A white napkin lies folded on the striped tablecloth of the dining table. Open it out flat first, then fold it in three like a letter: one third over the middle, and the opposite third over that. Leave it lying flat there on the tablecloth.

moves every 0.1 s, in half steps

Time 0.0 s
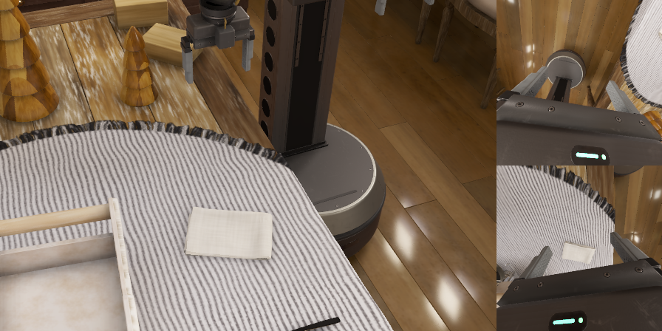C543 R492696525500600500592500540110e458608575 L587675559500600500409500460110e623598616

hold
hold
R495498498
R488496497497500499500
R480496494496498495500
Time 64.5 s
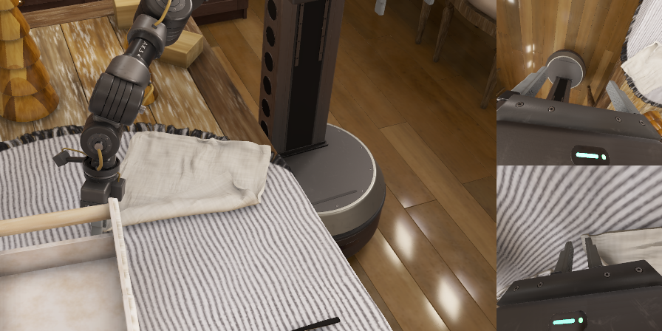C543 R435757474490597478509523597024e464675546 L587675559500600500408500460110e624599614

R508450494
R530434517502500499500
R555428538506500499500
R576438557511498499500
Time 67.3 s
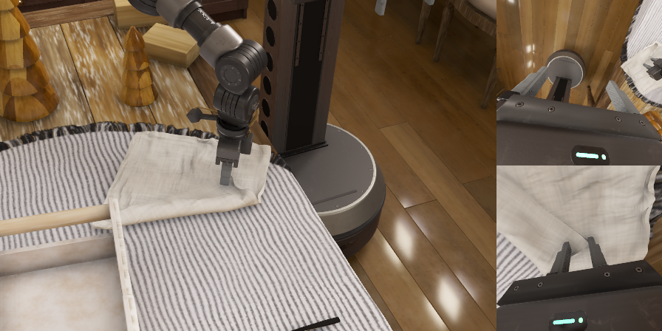C543 R497757516491600501510499599033e461658547 L587675559500600500408500460110e624598614

R501512502
hold
hold
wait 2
R501500502500500500492
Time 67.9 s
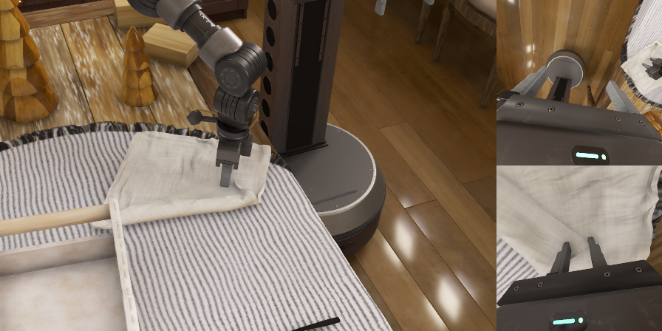C543 R497759516491600501510500599033e462659547 L587675559500600500408500460110e624598614

R501500506500500500490
R501498511500500500490
R501498511500500500490
R501500511500500500490e498494501
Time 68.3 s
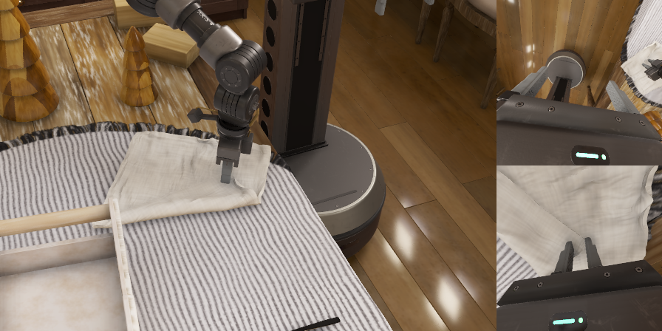C543 R497759518492600501510500599019e461659547 L587675559500600500408500460110e624598614

R502500510500500500490 Le497496504
R502500510500500500494
R501500511500500500494
R499498507500500500495
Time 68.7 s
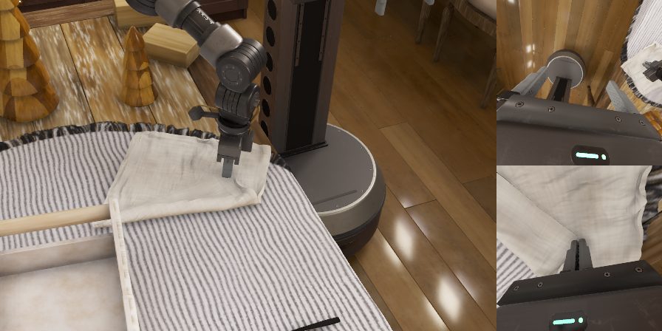C543 R498759520492600501510500599003e460659548 L587675559500600500409500460110e624598615

R499500503
hold
hold
hold
R500492500500500500508
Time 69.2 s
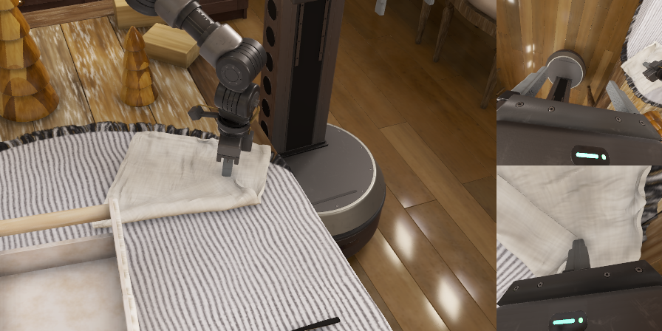C543 R497759520491600501510500599000e460659548 L587675559500600500408500460110e624598615

R500484500500500500526
R500478496
R499478489500500500538
R498480481
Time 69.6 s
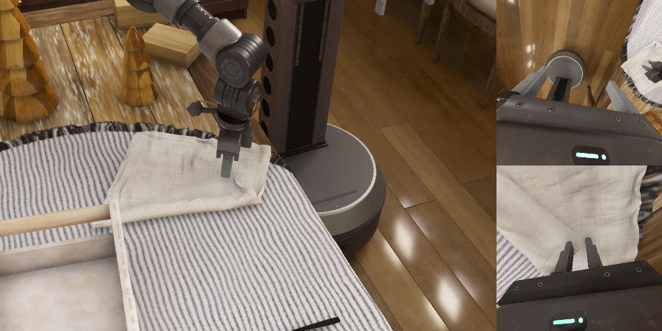C543 R497755519492600501510500599030e460657548 L587675559500600500408500460110e624598615

R499484478
R498492486
hold
hold
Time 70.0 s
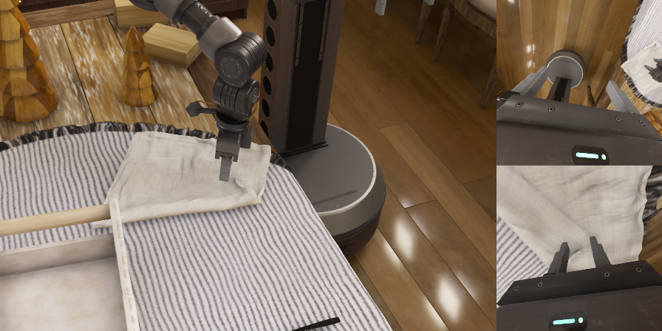C543 R497753516492600501510500599040e460656548 L587675559500600500408500460110e624598615

hold
R500506496
R500512491
R500518487e512504492
R500520487e514506491
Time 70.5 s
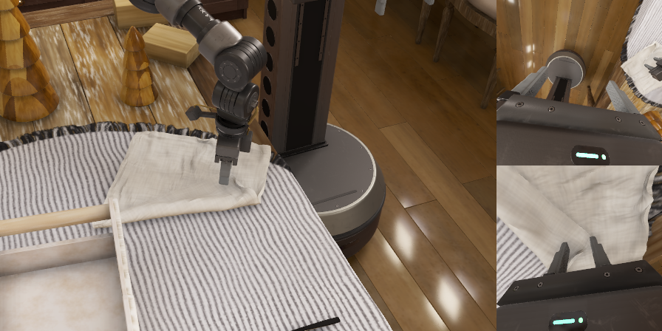C543 R497755514492600501510500599040e462657547 L587675559500600500409500460110e624598615

R500520491e510506493
R501518497
R500510500
R500504500
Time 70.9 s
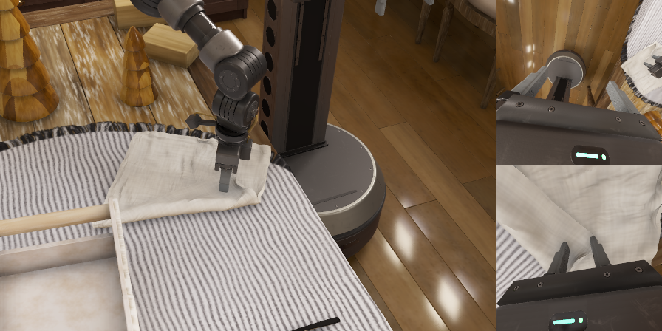C543 R497759513491600501510500599040e463658546 L587675559500600500408500460110e624597614

hold
hold
R499500498500500500492
R500500496500500500490
R499500494500500500490
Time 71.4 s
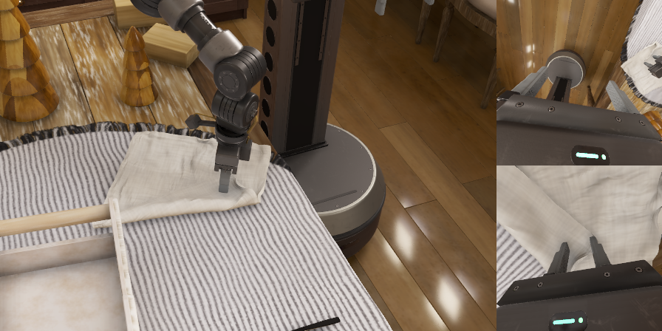C543 R497759512492600501510500599040e463658546 L587675559500600500408500460110e624597614

R499500494
R499500494
R500500496
R500500496
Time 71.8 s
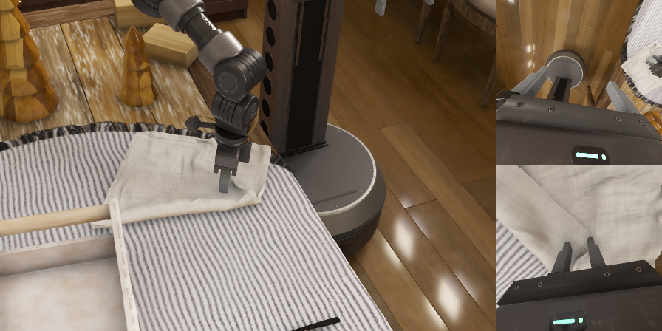C543 R497759511492600501510500599030e464658546 L587675559500600500408500460110e624597614

R500500496500500500490
R499500494500500500490
R499500494500500500490
R500500496500500500490
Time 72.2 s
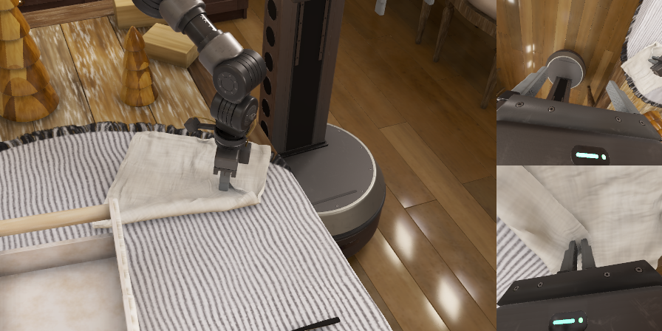C543 R496759510492600501510500599009e464659545 L587675559500600500408500460110e624597614

R502500499500500500495
R501500502500500500495
hold
R500502500
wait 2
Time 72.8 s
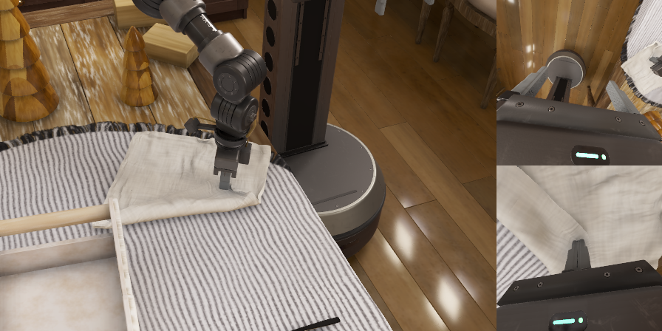C543 R496759510492600501510500599000e465659545 L587675559500600500408500460110e624597614

hold
hold
R500492500500500500508
R500484500500502500522
R500472500500514500500
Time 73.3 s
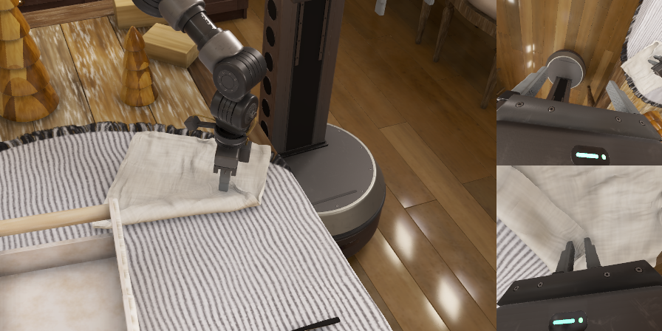C543 R496758510492600501511500599020e464658546 L587675559500600500408500460110e624597614

R501466502501526502511
R508462498501534502500
R514464498500540500500
R521472497500544500500
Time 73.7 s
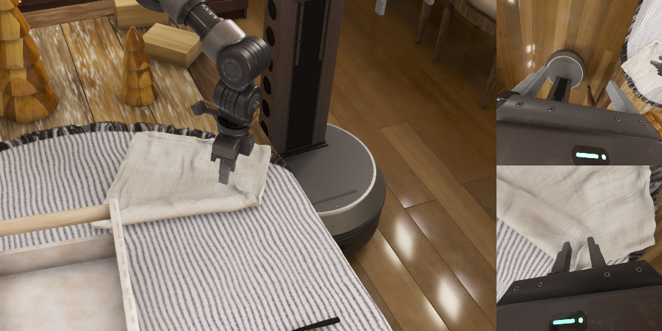C543 R498750510492600504536499593031e464655546 L587675559500600500409500460110e624597614

R522482496500546500500
R519490498503546501500e516496492
R513494499502540499500e515494495
R506496499500524500500e506494499
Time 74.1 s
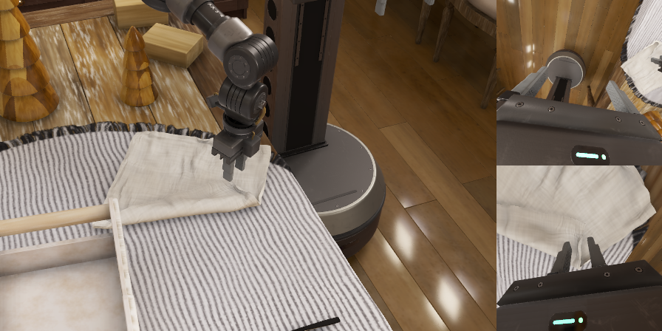C543 R501748509494600507562499579031e467654544 L587675559500600500409500460110e624598615

R503498501
R501498502500502500500
hold
hold
R501508497500508500497
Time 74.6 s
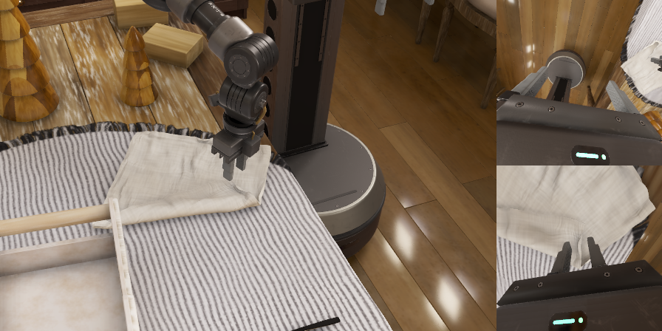C543 R502748509494600507563499577031e467654544 L587675559500600500408500460110e624598615

R500518496497520499500
R499530494496532497500
R498536492496540497500
R498534492496538497500
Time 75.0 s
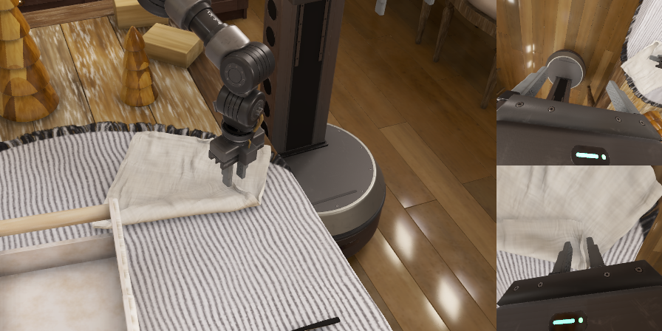C543 R502753508496600506577499563028e467658544 L587675559500600500408500460110e624598615

R499528494498532496500
R499522498499518498500
R500518500
R501512502
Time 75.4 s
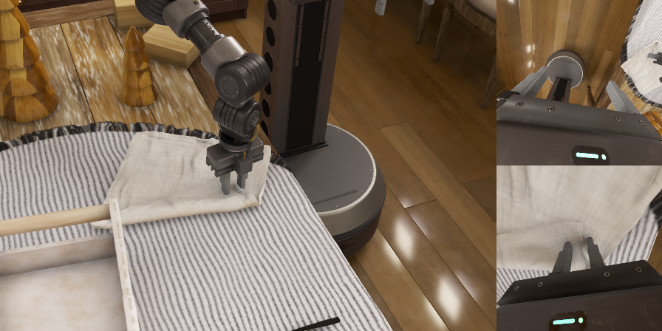C543 R501758507498600506586499551028e467662544 L587675559500600500408500460110e624598615

hold
hold
hold
R503500501500500500493
R506500504500500500486
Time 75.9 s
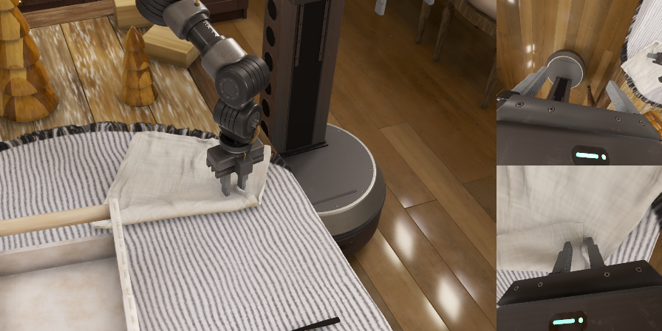C543 R502759507498600506586499551023e467662544 L587675559500600500409500460110e624598615

R507498506
R507498506500500500492
R506498504500500500495
R506500504500500500495
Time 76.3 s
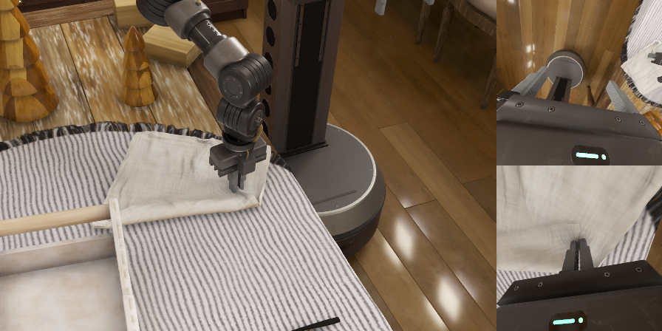C543 R503758508498600506586499551008e467662544 L587675559500600500408500460110e624598615

R506500504
R506498504
R506498504
R504502503
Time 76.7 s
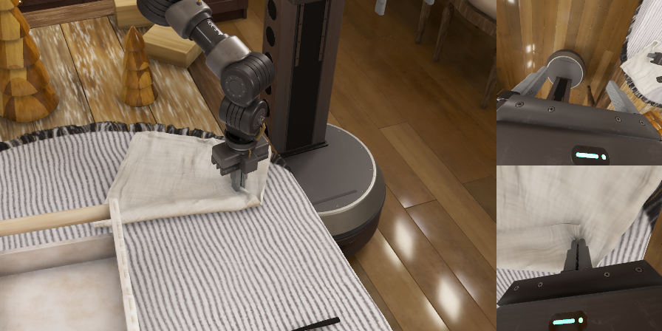C543 R504758509498600506586499551002e467662544 L587675559500600500408500460110e624598615

hold
R500500500
hold
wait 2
R501482497500498500500
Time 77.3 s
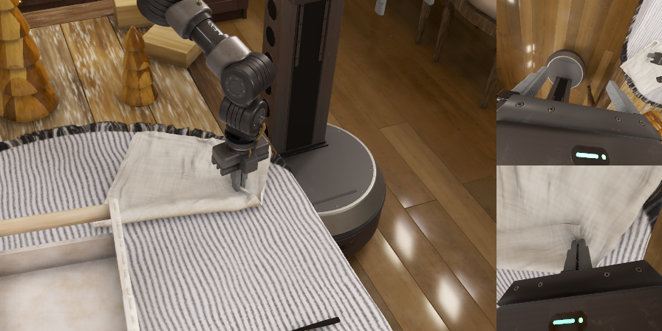C543 R504758509498600506586499552002e467662544 L587675559500600500408500460110e624598615

R502462495500490500500
R503438483498468501500
R503430474498446501500e516452497
R505438464498430501500
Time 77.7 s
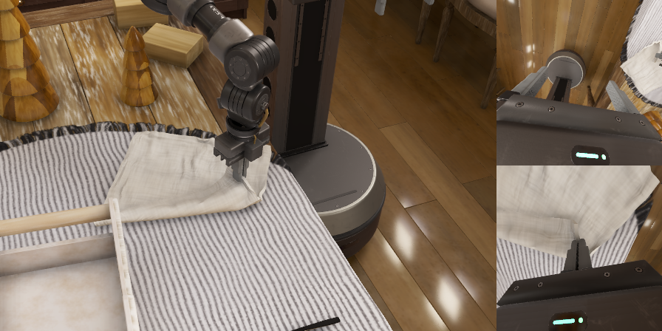C543 R505746505497600504569499572002e468656544 L587675559500600500409500460110e624598615

R505456460497422504500
R505472458497418504500
R506478457497416504500
R507486459497416504500e532480492
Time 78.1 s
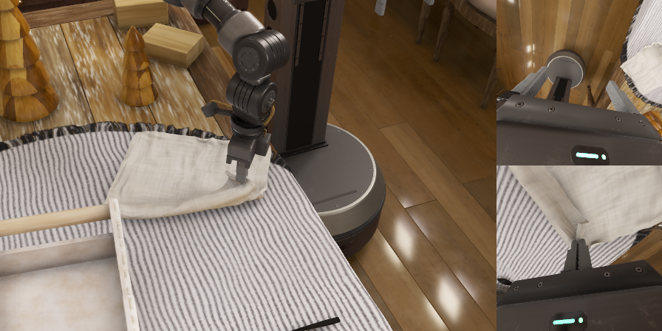C543 R506740496494600500519501598002e474650542 L587675559500600500408500460110e624598615

R507490459496416502500e530480493
R506494457496416502500e525490493
R506500457496416502500e520508491
R506510455497416504500e520516491
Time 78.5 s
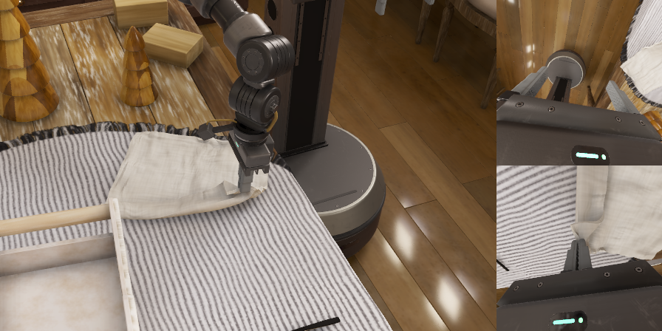C543 R507740488494600494461503592002e480648540 L587675559500600500409500460110e624598615

R507516455497414504500e522522490
R508522452496416502500e524528489
R509530449496418502500e527538487
R508546447496422502500e537550485
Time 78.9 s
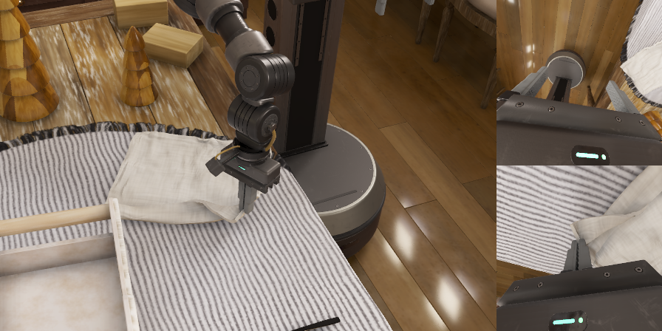C543 R508744479497599490421503561002e485654538 L587675559500600500409500460110e624598615

R508560447496430502500e546564485
R504558463498454501500
R503544479498478501500
R501522493
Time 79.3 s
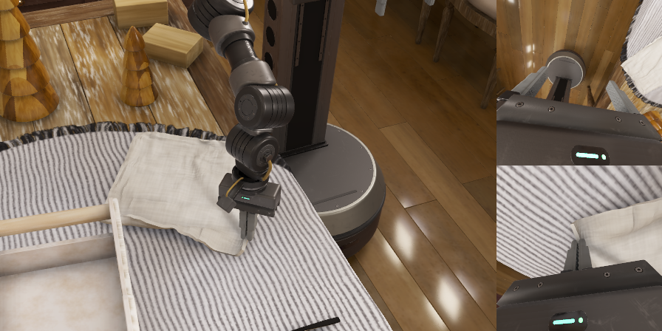C543 R509755471500599489405503531002e493664535 L587675559500600500409500460110e624598615

hold
hold
hold
hold
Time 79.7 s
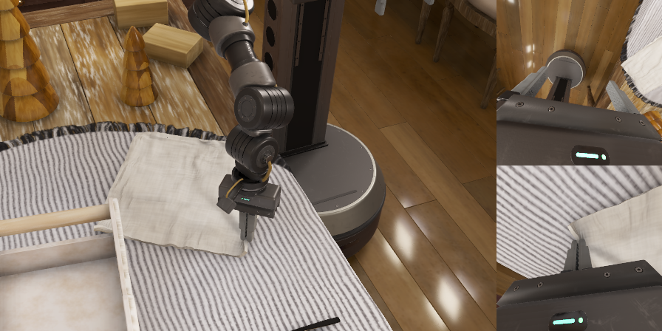C543 R509756471499599488405503530002e493665535 L587675559500600500408500460110e624598615

R503504501500500500510
R503508501500500500520
R504508500
R504504500500498500512
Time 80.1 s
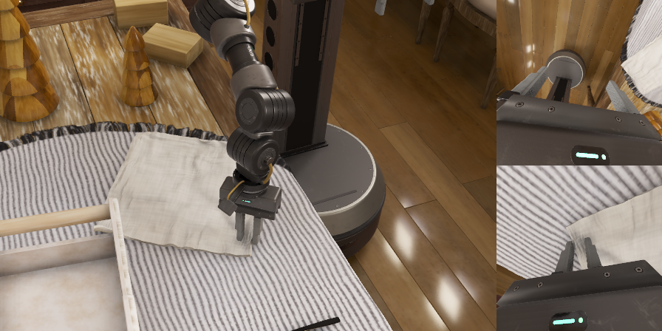C543 R510757471500599488405503530021e494666535 L587675559500600500408500460110e624598615

R504496500
R504486500500502500505
R502466499500510500500
R496450502497518499500
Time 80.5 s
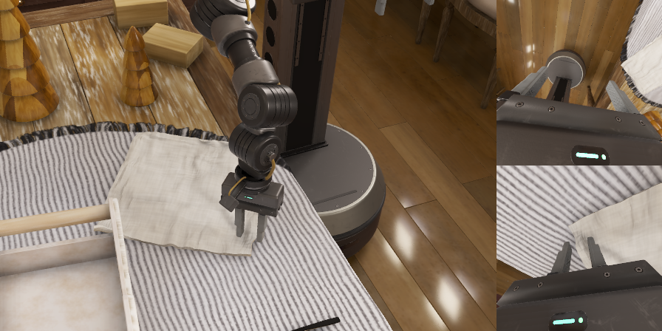C543 R510753471499599488406503534031e494664535 L587675559500600500408500460110e624598615

R477434508496536497500
R456428514495550494500
R426440517495554494500
R405456518495552494500
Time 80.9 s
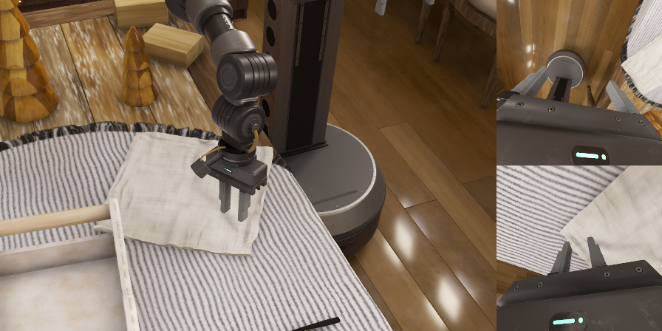C543 R502741473498599485419508559031e482657538 L587675559500600500408500460110e624598615

R394472519496548495500
R390480516496544495500
R389486517496546495500
R389492517496548495500
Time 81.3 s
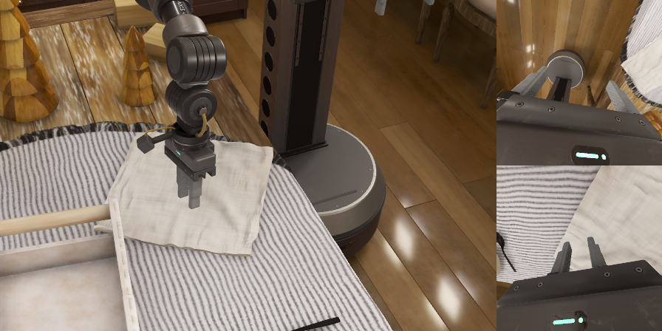C543 R477736477496598482447513584031e465656546 L587675559500600500409500460110e624598615

R388498515494552496500e441500534
R387502513494554496500
R387504513494556496500
R393508513495556494500
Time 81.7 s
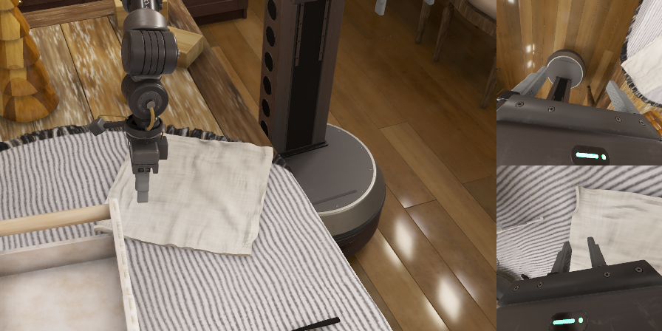C543 R457737480493598480478518596031e454657552 L587675559500600500408500460110e624598615

R416508509496546495500
R443508505496532497500
R471504500
R489500501
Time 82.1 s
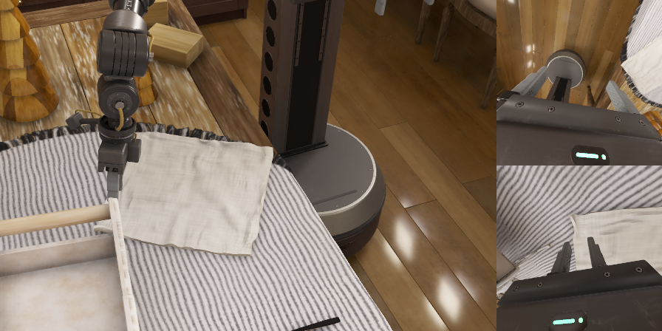C543 R443738481491598480502520598031e450659555 L587675559500600500408500460110e624598615

hold
hold
hold
R494514492502504499497
R487530482503506496500
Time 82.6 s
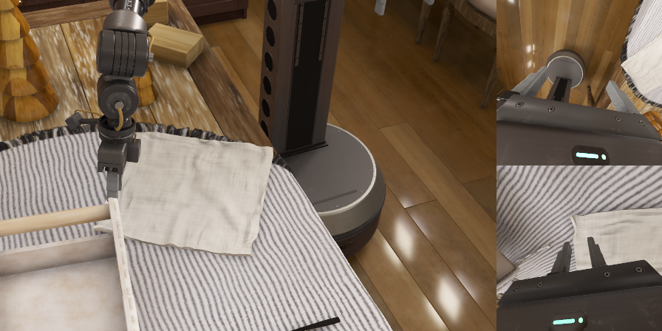C543 R443738481490598480502520598031e451660554 L587675559500600500408500460110e624598615

R482556475505508496500
R480574476505506496500
R486574484
R495560494
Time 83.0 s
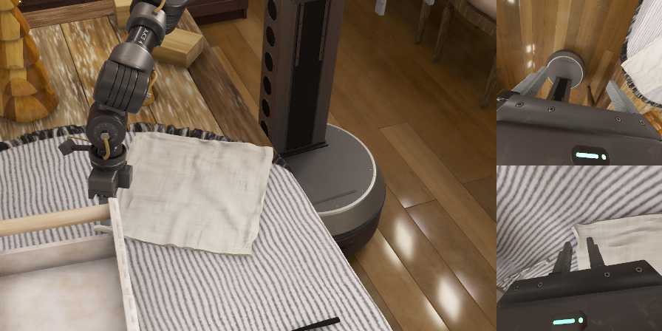C543 R439752477493598484507517598028e464670545 L587675559500600500409500460110e624598615

R500540500
R501524502
R500510500
hold
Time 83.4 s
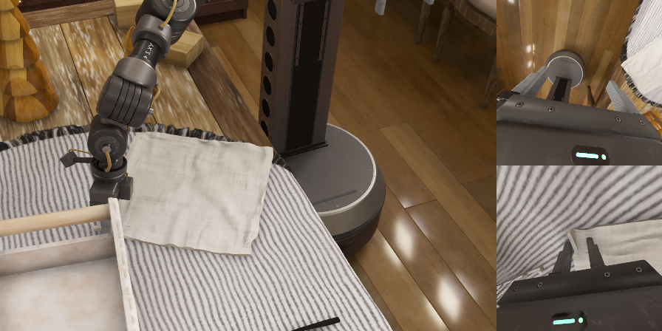C543 R439758477493598484507517598028e466674545 L587675559500600500408500460110e624598615

hold
hold
R500504496500500500493
R499504494500500500486
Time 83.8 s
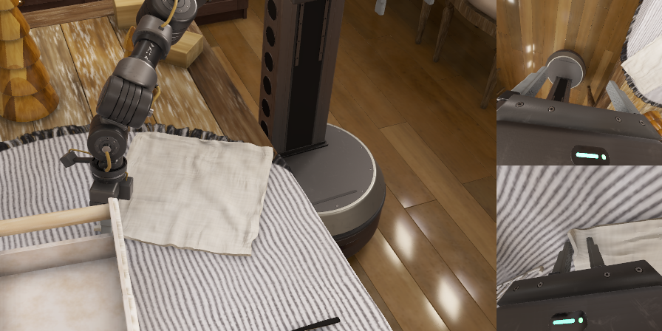C543 R439758477493598484507517598028e467675544 L587675559500600500408500460110e624598615

R500504491
R500502491500500500495
R498504492
R498504492498502501495
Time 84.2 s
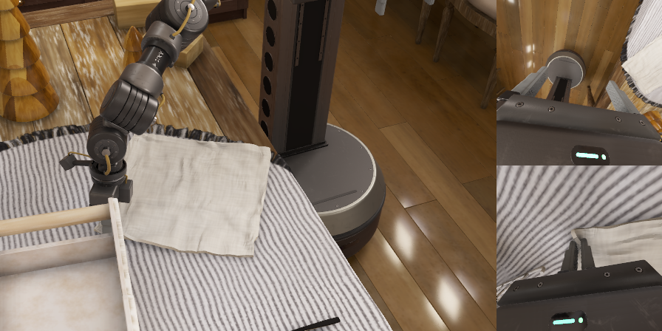C543 R439759475493598484507516598008e472677542 L587675559500600500409500460110e624598615

R499504489
R499502489500500500500
hold
hold
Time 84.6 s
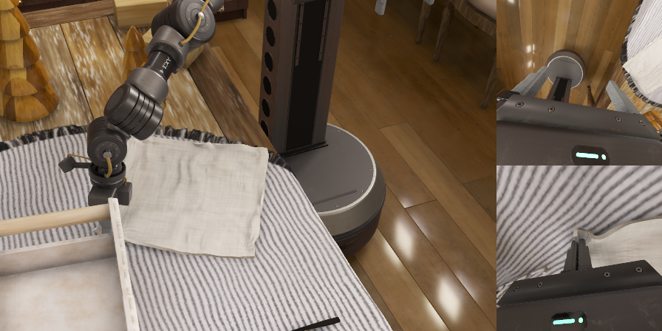C543 R439759474493598484508517598002e475679541 L587675559500600500408500460110e624598615

hold
hold
hold
hold
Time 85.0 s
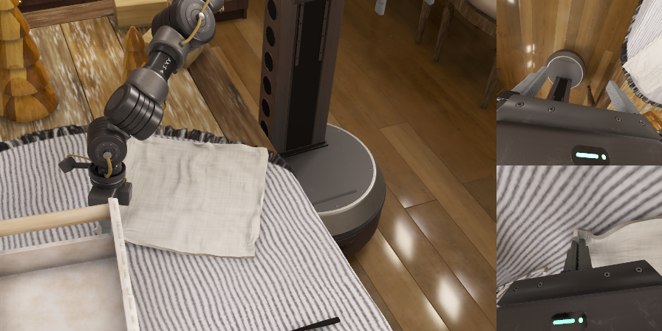C543 R439759474493598484508517598002e475679541 L587675559500600500408500460110e624598615

R499486503498500501500
R500472509496502500500e456460514
R500458518493502499500e403444539
R502444523491500500500e380450561
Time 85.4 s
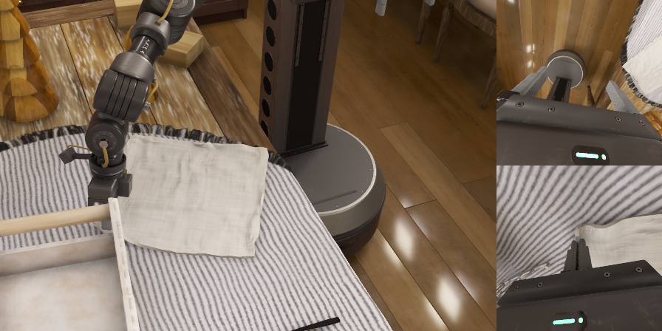C543 R439753476493598481509520598002e466673545 L587675559500600500408500460110e624598615

R501438526488498499500e385458570
R504442538485500501500e386476582
R507452552482500500500
R508458565479500499500
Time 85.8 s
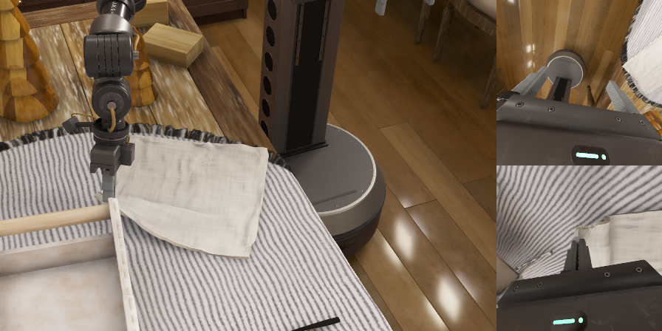C543 R440742484492595470508531595002e442667562 L587675559500600500409500460110e624598615

R509470575479500497500
R510488582477500498500
R512508583478500499500
R512526578479500499500
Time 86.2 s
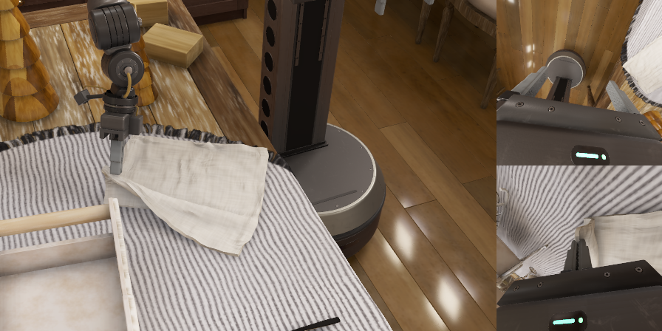C543 R442740500491589455508546589002e426667584 L587675559500600500408500460110e624598615

R512542572481500498500
R509556562483500497500
R509566551486500498500
R506560537
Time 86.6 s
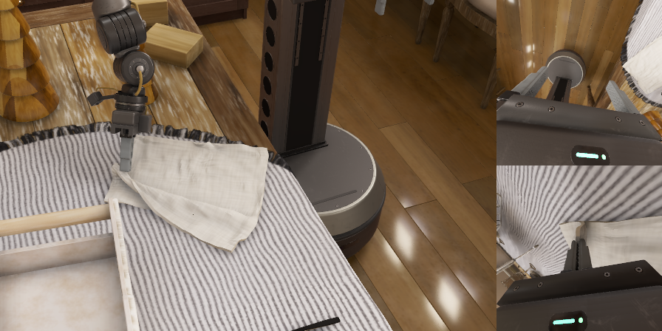C543 R444752512492583445509555583002e420666597 L587675559500600500409500460110e624598615

R504546522497500499500
R502526510
hold
hold
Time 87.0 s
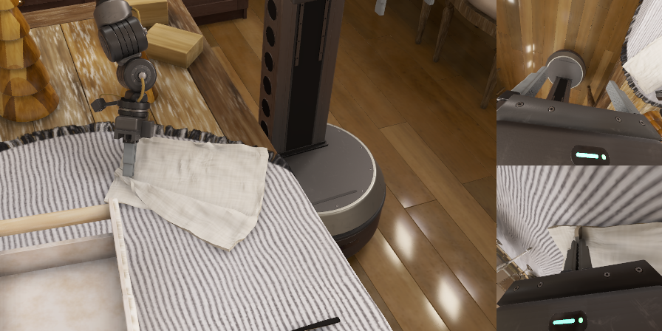C543 R444756514492583445510556582002e420666598 L587675559500600500408500460110e624598615

hold
hold
R500502504
R502502510498500501509
R501502513
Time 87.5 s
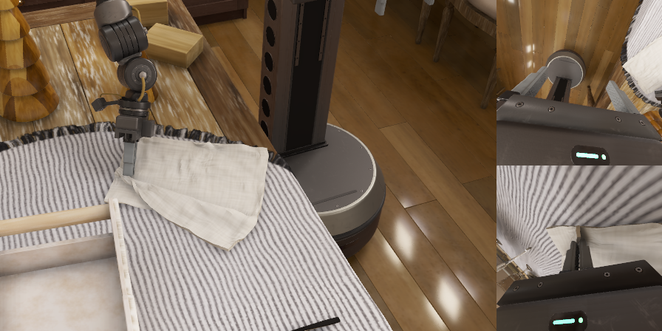C543 R444757515492583444509556582010e420666598 L587675559500600500408500460110e624598615

R502500508500500500514
R501498506
R502498508
R503496516
